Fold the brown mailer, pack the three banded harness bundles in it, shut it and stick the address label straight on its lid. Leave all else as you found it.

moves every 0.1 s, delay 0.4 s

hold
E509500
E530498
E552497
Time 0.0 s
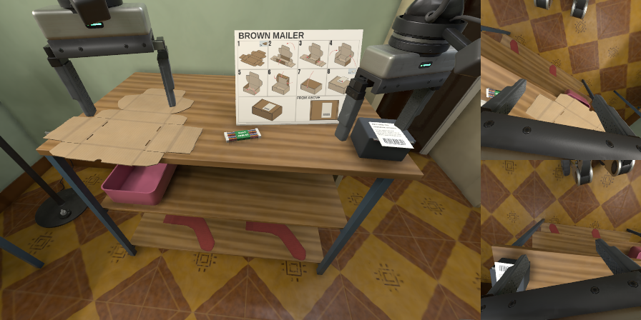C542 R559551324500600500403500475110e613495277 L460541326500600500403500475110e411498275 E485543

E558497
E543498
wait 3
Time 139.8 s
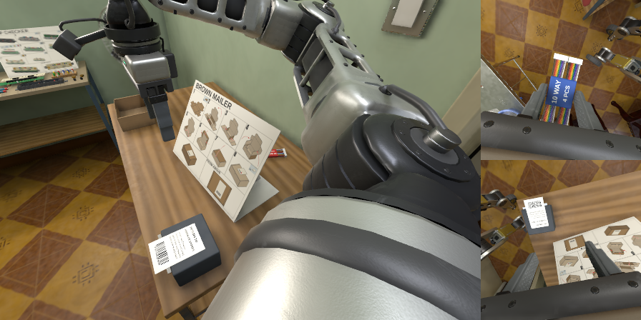C542 R468553336499600500448500585078e535521353 L393559213500600500598500479045e412510144 E442542

R529494546500504499500
R529495546501504499500e513499496
R529495545501504500500e512497496
R529498544501504500500e508498497
R529503543501504500500e506500498
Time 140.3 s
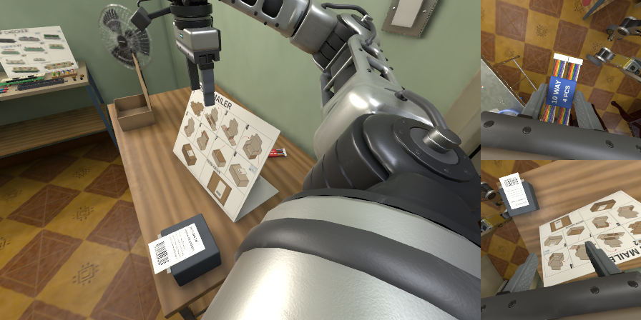C542 R484550361499600499454500589078e549524351 L393559213500600500598500479045e412510144 E442542

R529508540501505500500
R530514538501507499500
R531521536501509499500
R530526534501509500500
R530529533501509500500
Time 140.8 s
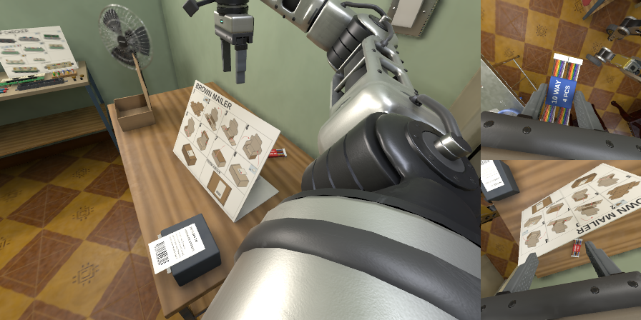C542 R500549386499600499461500592078e554524349 L393559213500600500598500479045e412510144 E442542

R531530532501509500500
R529532530501509500500
R526534526501509500500
R521537520501507500500
R516539514501505500500
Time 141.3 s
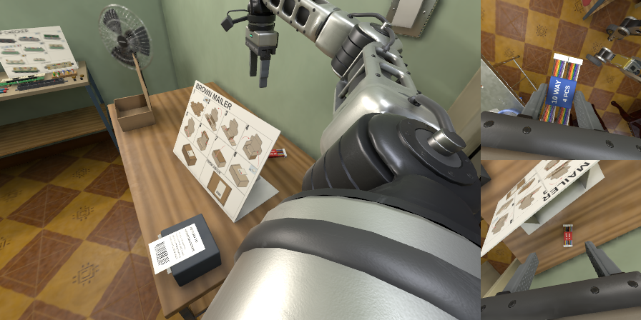C542 R516559403500600499474501597078e557527348 L393559213500600500598500479045e412510144 E442542

R511541507
R507542501500501500500
R505544496
R503546494
R502547493
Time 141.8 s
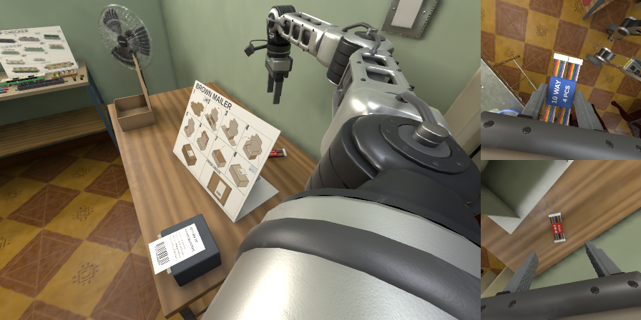C542 R531578417500600500489500599078e555530349 L393559213500600500598500479045e412510144 E442542

R501547492
R501547492
R502543493
R501526496
R500508498
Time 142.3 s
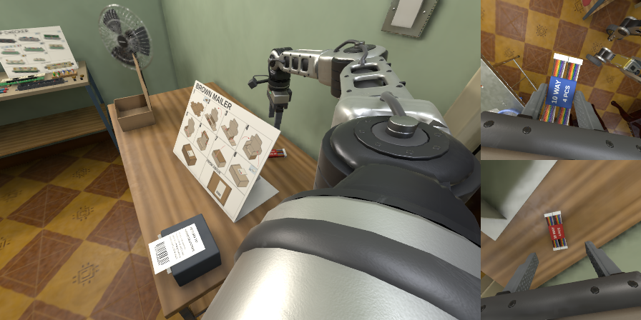C542 R534605415500600500491500600078e556535349 L393559213500600500598500479045e412510144 E442542

hold
hold
R501510501e493501502
R502521501
R501523501
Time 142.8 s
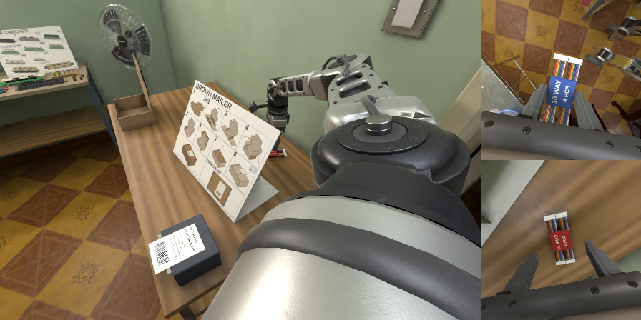C542 R535622412500600500491500600078e554539349 L393559213500600500598500479045e412510144 E442542

R502522500
R501520500
R500518500
R500512500
R500506500
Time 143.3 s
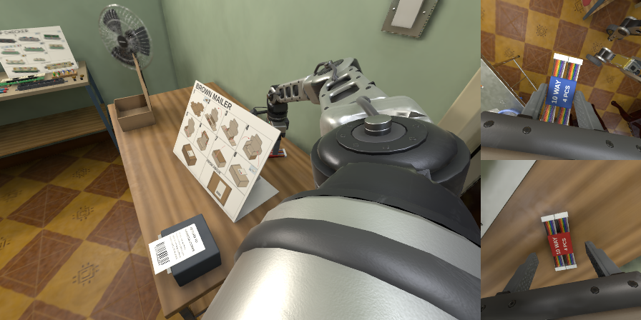C542 R535628413500600500491500600078e550542350 L393559213500600500598500479045e412510144 E442542

hold
hold
R500500501500500500461
hold
hold
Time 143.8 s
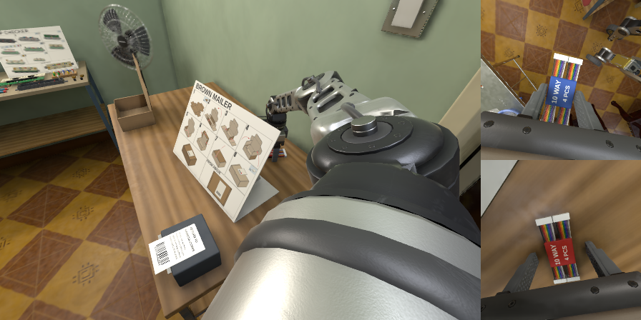C542 R536637413500600500491500600078e545547350 L393559213500600500598500479045e412510144 E442542

hold
R500497500
R500482500
R501466500500500500490
R501459499
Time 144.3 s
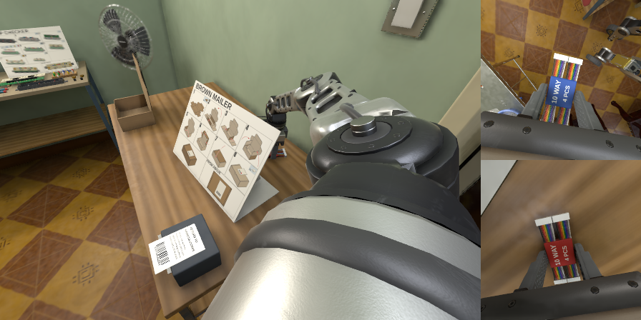C542 R536637413500600500491500600045e545548350 L393559213500600500598500479045e412510144 E442542

R500461499500500500500
R500476500
hold
hold
hold
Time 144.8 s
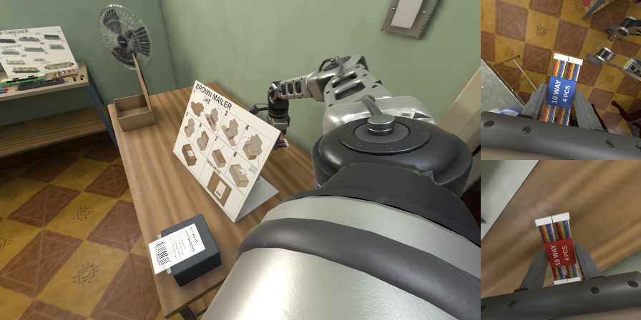C542 R536623413500600500491500600045e553539350 L393559213500600500598500479045e412510144 E442542

R497476504
R495452509500499500500
R494444510500498500500
R494445510
R494445511500499499500
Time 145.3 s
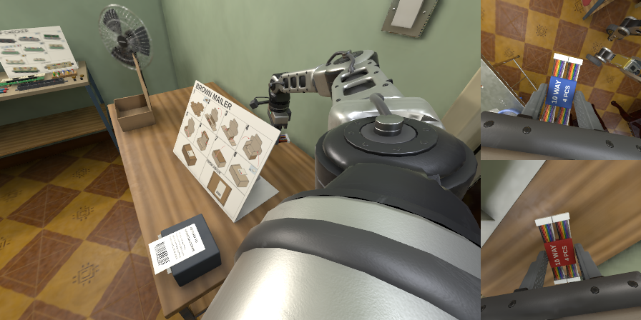C542 R536618413500600500491500600045e556537349 L393559213500600500598500479045e412510144 E442542

R494445510500498499500
R493447508
R491449504500498500500
R487453496500497500500
R484459488500496500500e501485498
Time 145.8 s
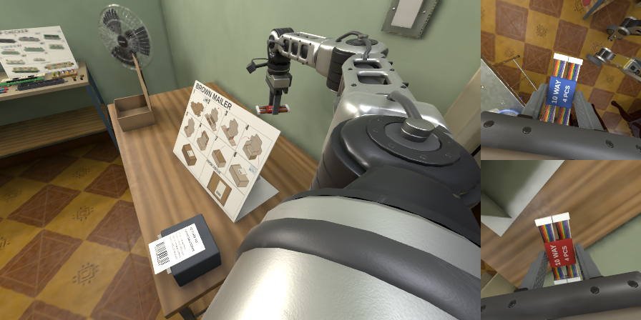C542 R532588419500600500488500599045e555532349 L393559213500600500598500479045e412510144 E442542

R479465478500493500500e509489498
R475470470499491500500e513498495
R472475463499491500500
R470478459499491500500
R469481457499491500500
